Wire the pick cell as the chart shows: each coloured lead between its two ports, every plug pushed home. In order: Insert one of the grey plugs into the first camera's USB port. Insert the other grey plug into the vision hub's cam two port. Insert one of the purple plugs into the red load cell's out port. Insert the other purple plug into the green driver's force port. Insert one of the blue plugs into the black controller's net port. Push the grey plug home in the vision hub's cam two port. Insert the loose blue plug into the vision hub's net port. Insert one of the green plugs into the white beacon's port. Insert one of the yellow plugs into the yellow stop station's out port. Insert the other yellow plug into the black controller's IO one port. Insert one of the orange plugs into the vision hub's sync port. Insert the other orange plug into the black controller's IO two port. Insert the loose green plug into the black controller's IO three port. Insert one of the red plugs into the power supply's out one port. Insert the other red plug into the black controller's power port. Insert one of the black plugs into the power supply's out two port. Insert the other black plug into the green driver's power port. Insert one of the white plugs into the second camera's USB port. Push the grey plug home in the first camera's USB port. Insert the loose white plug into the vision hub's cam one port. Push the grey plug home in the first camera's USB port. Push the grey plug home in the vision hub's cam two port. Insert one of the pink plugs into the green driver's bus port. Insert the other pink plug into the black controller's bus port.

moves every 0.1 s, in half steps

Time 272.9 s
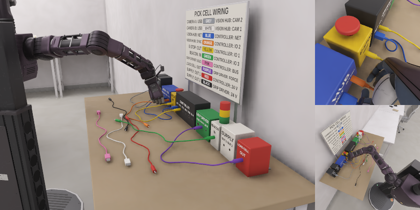C518 R502600568527581553524547415008t514525590i515554591m505537560r492534553l481534548e434522532

R496496500m500500502r500500502l501500501
R492482497e494500487
R485466496m500500502l501500501e489496476
R478448490e483486466
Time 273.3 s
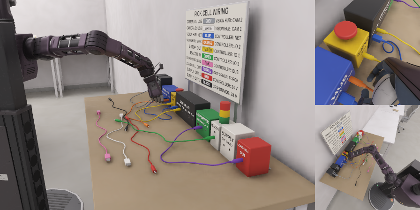C518 R501596567527581552524547415008t514525590i515555591m505537562r492534555l482533549e433521530

R474438490
R475444489r500499501l500499501
R480456494
R488476497
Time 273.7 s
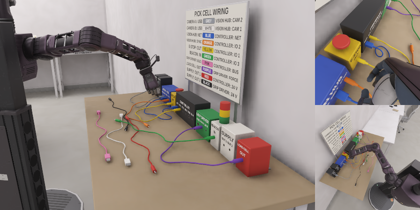C518 R497586565527581552524547415008t514525590i515555591m505537562r492534556l482533550e429517524

hold
hold
R499498503
hold
R497496503496492502500t500498500i500502500
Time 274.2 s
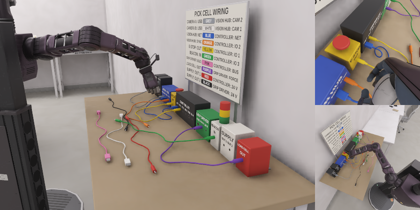C518 R497585565527581553524547415008t514525590i515555591m505537562r492533556l482532550e428516523

R492496506493480508500
R487492510488464512500i500501500
R482488514484450514500
R480486518481440515500
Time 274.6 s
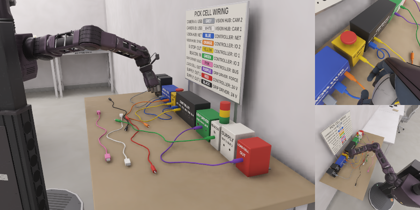C518 R494584566511585551538543419011t514523590i515556591m505537562r492533556l482532550e429516524

R476488520476436515500
R477490521473436514500
R477492521473438512500
R475492522472438510500
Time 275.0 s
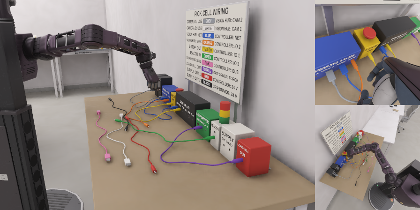C518 R490583569485592535566536434011t514523590i515556591m505537562r492533556l482532550e430515527

R473494523471436509500e509484525
R473496523472436506500e509482525
R473500523470438502500e509476529
R471502524470438501500e506482524
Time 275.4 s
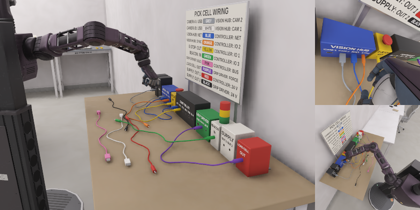C518 R484582572471596507587529460011t514523590i515556591m505537562r492533556l482532550e431511531

R469506525468438497500
R469508523471440493500
R469512523470440492500
R466514522471440489500
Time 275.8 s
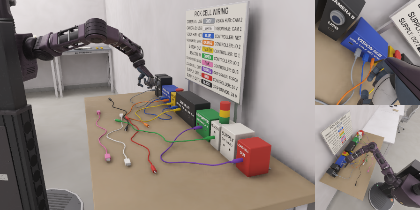C518 R479584576478595477598521493011t514523590i515556591m505537562r492533556l482532550e432509534

R464518523472440486500
R463520521473440484500
R463524521474438481500
R463526519476440480500
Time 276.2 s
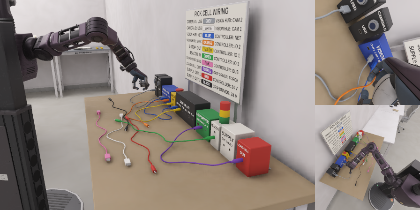C518 R473587579502589455595513529011t514523590i515556591m505537562r492533556l482532550e433508536

R463530519477440478500
R462532517480440474500
R462534517482440471500
R464530516486448473500
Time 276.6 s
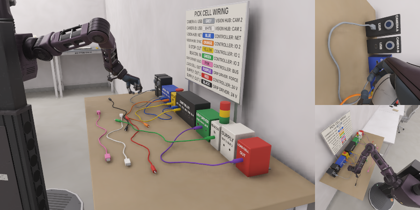C518 R468593582535579450578505563011t514523590i515556591m505537562r492533556l482532550e434510539

R471526513490458478500
R482518508495472485500
R490508502
R496500502499496498500
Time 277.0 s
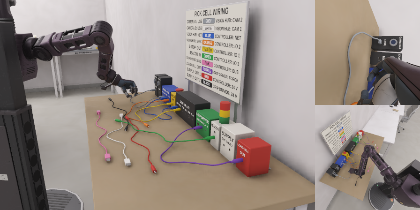C518 R464597584554572456563500578011t514523590i515556591m505537562r492533556l482532550e436512542

hold
hold
hold
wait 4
B499499496
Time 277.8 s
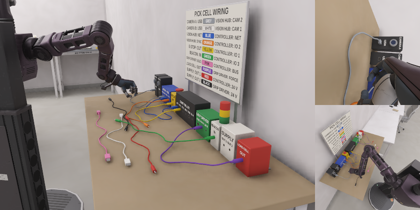C518 R464597584554572456563501578011t514523590i515556591m505537562r492533556l482532550e436512542

B496495484
B491489467
R500500496 B487484450
B484481438
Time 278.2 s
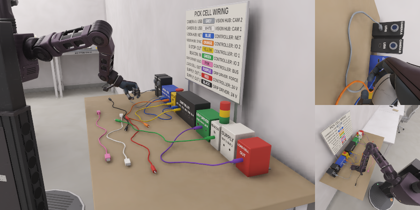C518 R470597568550572452569501572011t514523590i515556591m505537562r492533556l482532550e438512528

B482479431
B482479430
B483480435
B485483444
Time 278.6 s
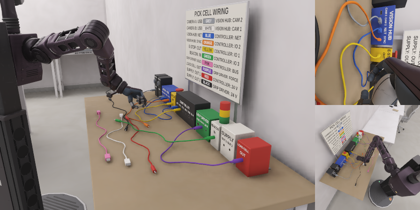C518 R477597530540572443582501558011t514523590i515556591m505537562r492533556l482532550e438512498

B489487459
B494493477
hold
hold
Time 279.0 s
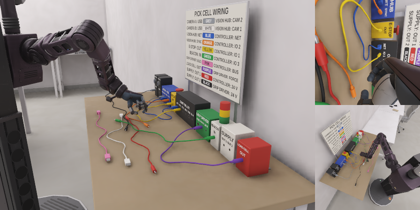C518 R477597513535572440586501551011t514523590i515556591m505537562r492533556l482532550e436512484

hold
hold
hold
hold
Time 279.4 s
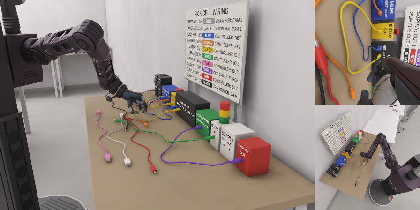C518 R477597514535572440586501551011t514523590i515556591m505537562r492533556l482532550e436512485

hold
hold
R504510494
R509520485500502500500
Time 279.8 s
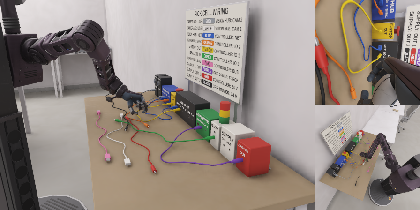C518 R478598513535572440586501551011t514523590i515556591m505537562r492533556l482532550e436512485

R516534477500504500500
R519538474499506498500
R517536475
R513528481500504500500
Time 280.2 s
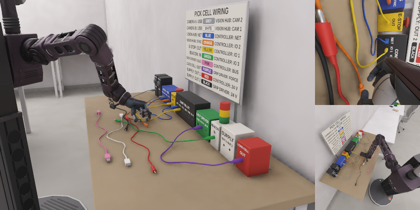C518 R481605508534572439588500548011t514523590i515556591m505537562r492533556l482532550e438516486

R509520485
R507514490
R505512491
R505510491
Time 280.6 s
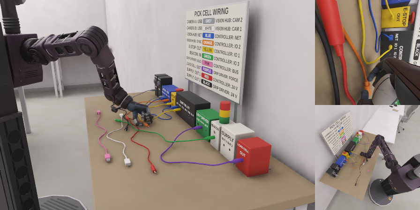C518 R483608506533572439588500548011t514523590i515556591m505537562r492533556l482532550e439517487

R502506495
hold
R499504498t501499501i500501501
Rt501504501i500496501
R499504498500500500500
hold
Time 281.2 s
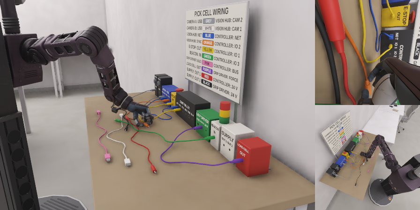C518 R483608505533572439588500548007t514525590i515554591m505537562r492533556l482532550e439517487

Ri501496500
Rt501502500i501496500
hold
Rt500497501i500496501
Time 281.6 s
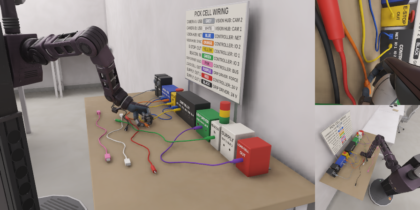C518 R483608505533572439588500547004t514528590i515551591m505537562r492533556l482532550e439517487

Ri500496501
Ri500496501
Rt501498500i501495500
hold
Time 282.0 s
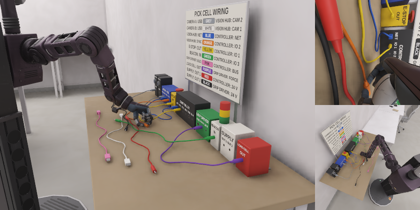C518 R484608505533572439588499547005t514525590i515548591m506537562r492533556l482532550e439517487

Ri501495500
hold
Rt501502500i500499500
Rt500505498i500497498m500500498r500500498l500501499
Rt501508497i501495497m500500497l501500498
Ri501494497r500500497
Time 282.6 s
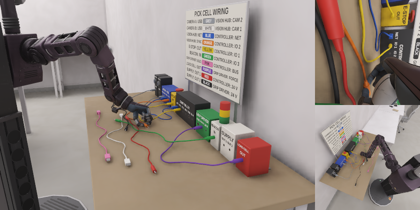C518 R484608505533572439588500547003t514526590i516547591m506537561r492533554l482533549e439517487

Rt501507498i501493498m500500497l501500498
Ri501493497m500500497r500500498l501500498
Rr500500498
Rm500500497r500500498l500500498
hold
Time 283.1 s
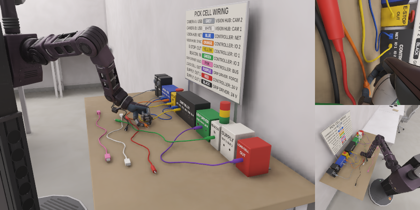C518 R483608505533572439588500547003t514526590i516547591m506537556r492533551l483533546e439517487

R499494507t502509496i502490495m500500498r500500498l500500498
R502472514t501510496m500500498r500500498
R507446525499494498500t501511495i502489494m500500498l500501498
R509430535499488498500t501508497i502492496r500501498
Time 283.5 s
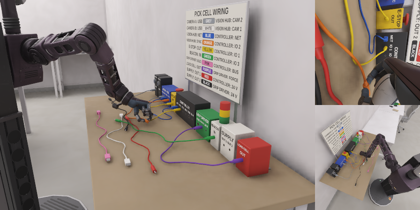C518 R485601508534572440587500549003t514526590i516546592m506537554r492533549l482533544e437515486

R513436538499474498500t501505498i501495497m500501499
R516456530502462499500l500501499
R513474518502456499500i499495497r500501499
R509486511502462499500i500494497
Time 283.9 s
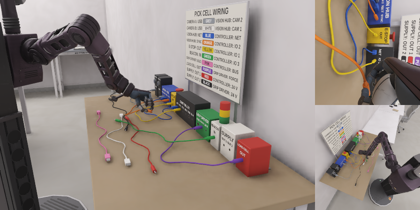C518 R488594514548572450573499568003t515526590i516546592m506538553r492534547l482535543e433507483

R505492506502474499500t501507497i501493496r499501500l500501500
R502496505500486500500t501505498i501495497r499501500
hold
Rr500501499
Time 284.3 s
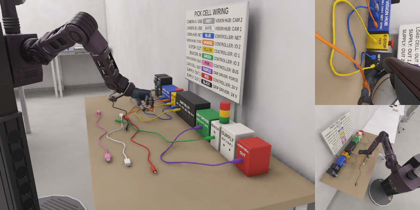C518 R488593514552572454567499575003t515526590i516546592m506538553r491535547l482535543e432506482

Rt500505498
hold
R497498499502502499500 B500499501
R497498497 B499498503
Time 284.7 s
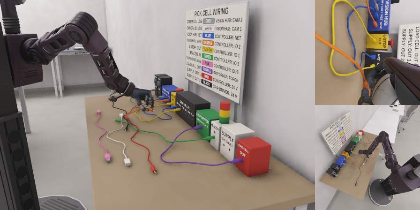C518 R488593514552572455567498574003t514526590i516546592m506538553r491536547l482535543e432506482

R494498496500502500500 B498497506
R490500493500504500500 B497495508
R485500491 B497493510
R484500490499506498500 B496492512
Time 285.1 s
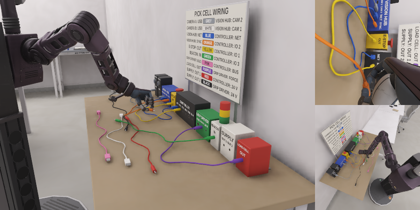C518 R488593514552572455567498574003t514526590i516546592m506538553r491536547l482535543e433505482

R483500488499506498500 B496491514
R480498485500508500500 B495490516
R477498484500508500500 B494488518
R477500482498508501500 B494487519
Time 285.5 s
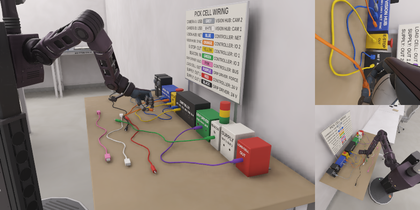C518 R488593514553572455567498574003t514526590i516546592m506538553r491536547l482535543e437504482

R476500480498508501500 B494486521
R475500478500510500500 B494486522
R472498477500510500500 B493486523
R470500478500510500500 B492485523
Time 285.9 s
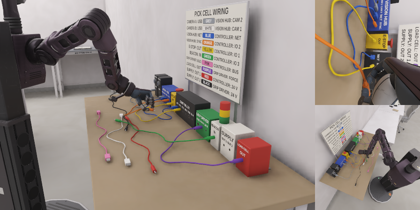C518 R489593514553572455567498574003t514526590i516546592m506538553r491536547l482535543e443503482

R470500476500510500500 B492484524
R471500476500512500500 B492484524
R471500476498512501500 B493485524
R470498478498510501500 B493484524
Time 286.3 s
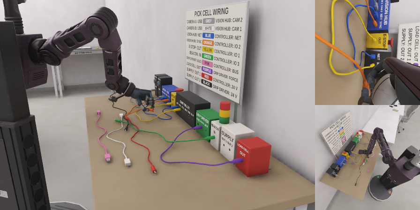C518 R489593514552572454567498574003t514526590i516546592m506538553r491536547l482535543e449502483

R469498479500510500500 B493484524
R472500477500510500500 B493485523
R472502477500510500500 B493486522
R473500479500510500500 B493487521
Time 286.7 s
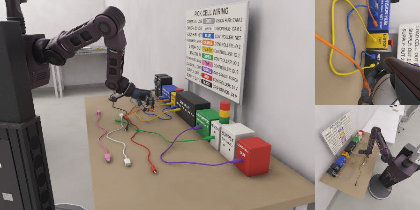C518 R489593514553572455567498574003t514526590i516546592m506538553r491536547l482535543e455501484

R475498483500510500500 B494487520
R477498482498508501500 B494488519
R480498485498508501500 B495489517
R481500487500506500500 B495490515
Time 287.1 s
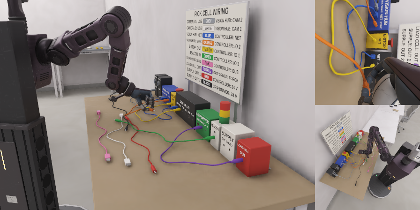C518 R489593514552572454567499574003t514526590i516546592m506538553r491536547l482535543e461501486

R483500488500506500500 B496491513
R485500491 B496493511
R488500492500504500500 B497494509
R489500496 B498496507
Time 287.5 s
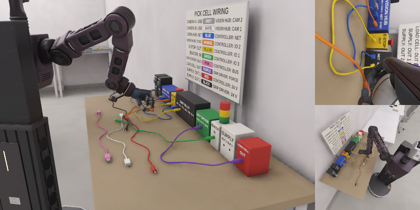C518 R489593514552572455567498574003t514526590i516546592m506538553r491536547l482535543e464501487

R493498499499502498500
R496498502 B500499502
hold
hold
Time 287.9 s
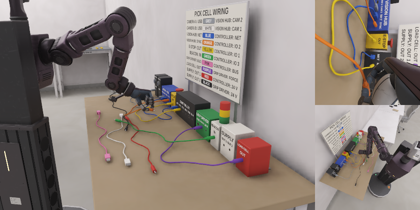C518 R489593514553572454567498574003t514526590i516546592m506538553r491536547l482535543e465501488

hold
R498500501
hold
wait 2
R504496505500486500500
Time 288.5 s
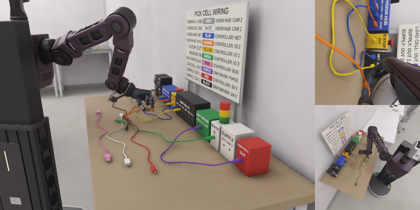C518 R489593514553572455566498575003t514526590i516546592m506538553r491536547l482535543e465502488

R508492507502472499500
R513490509502456499500
R517490512502448499500i501494497
R520492511502442499500t501507498i501493496
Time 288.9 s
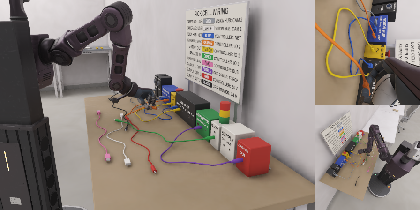C518 R492591517564572473542497591003t514526590i516546592m506538553r491536547l482535543e462497486

R521494512504440498500t501508497i501492495
R520496511504438500500t501509496i502491494
R521498512504438500500t501510495i502490494e482504469
R520502511503440501500t501511494i502489493e489512476
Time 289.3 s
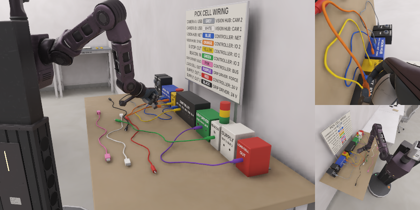C518 R497591519569572502504494600003t515526591i516546591m506538553r491536547l482535543e457495480

R522504510502442499500t501511495e503516492
R518504510502450499500e511514504
R513504509503462501500
R504502509501480502500
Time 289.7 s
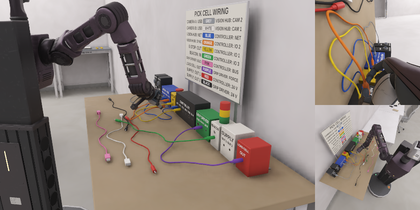C518 R500592521566572523474493596003t514526590i517546591m506538553r491536547l482535543e458498480

R501500506t501508497i500493496
Rt501505498i499495497
hold
hold
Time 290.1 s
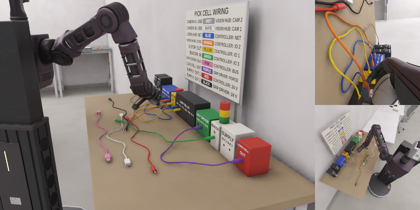C518 R500592522565572524473493596003t514526591i516546592m506538553r491536547l482535543e459498481

hold
R508506499499498503500
R520514495499496503500
R533522492498494505500
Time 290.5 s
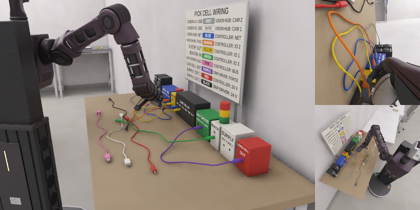C518 R503594521564573525471493596003t515526591i516546592m506538553r491536547l482535543e461499482

R540526491497492508500
R535524491497494508500
R525518493498496505500
R512508497499498503500
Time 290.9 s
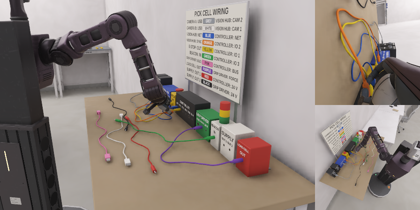C518 R509598519559576526468493594003t515526591i516546592m506538553r491536547l482535543e465504487

hold
hold
hold
R506500504
R511500506
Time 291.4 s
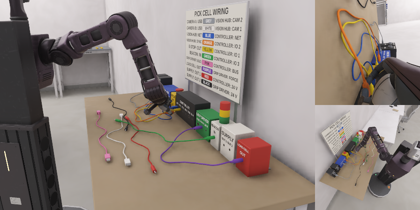C518 R510598519559576526468493594003t515526591i516546592m506538553r491536547l482535543e466504487

R517502508499502498500
R515502509
R515502509
R515500509501502497500
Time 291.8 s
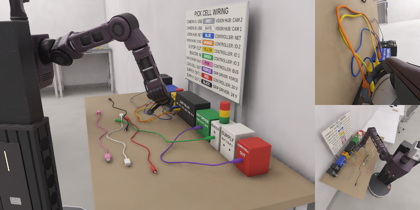C518 R513599520560576525469493595003t515526591i516546592m506538553r491536547l482535543e467506489

R517500508
R514500507
R511500506
R507500506
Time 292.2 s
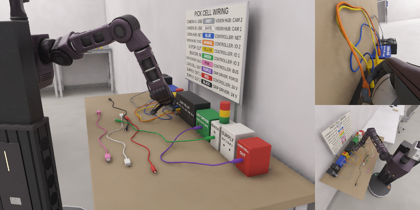C518 R516599521561575525469493595003t515526591i516546592m506538553r491536547l482535543e468507489

R506498504
R506498504
R506498504
R504500505
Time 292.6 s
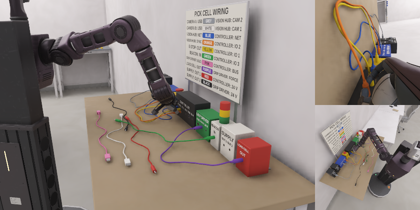C518 R518599521561575525469493595003t515526591i516546592m506538553r491536547l482535543e468508490

hold
Rt499506497i501493496
Rt499508497
Ri502492495
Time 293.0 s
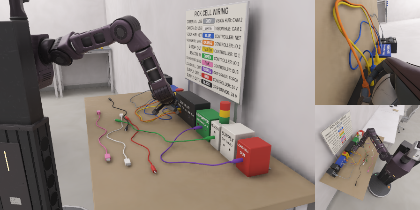C518 R518599521561575525469493595003t515526590i516546591m506538553r491536547l482535543e469508490

R501498502t500510496i502491494
R503498503t500513494i502488492
R503498503t500514493i501488492
R506500504i501487492
